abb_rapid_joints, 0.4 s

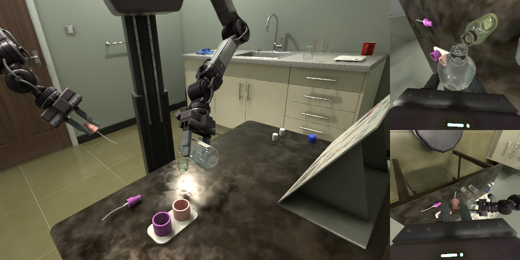R joints 23 87 -86 109 -7 19 -98, 281 -275 177, 24 65 -72, -39 75 54, 21. L joints 15 24 -66 81 4 -28 -89, 468 -19 100, 58 -40 -71, -15 81 -57, 63. Torso joints 931. Base. Camera 978 -237 436, -83 36 -42, 42 91 -6
T_ROB_R: MoveAbsJ [22.7,86.9,-86.3,108.6,-6.6,18.8,-98.4], vmax, fine, tool0;
T_ROB_R: g_MoveTo 21.5;
T_ROB_L: MoveAbsJ [14.8,23.6,-65.8,81.2,4.2,-28.4,-89.5], vmax, fine, tool0;
T_ROB_L: g_MoveTo 63.3;
Set_torso [930.9];
Set_base [0.0,0.0,0.0];

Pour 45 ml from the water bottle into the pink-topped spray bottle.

T_ROB_R: g_MoveTo 12.5;
T_ROB_L: MoveAbsJ [14.7,23.6,-66.1,81.3,4.9,-28.2,-89.9], vmax, fine, tool0;
T_ROB_L: g_MoveTo 53.4;
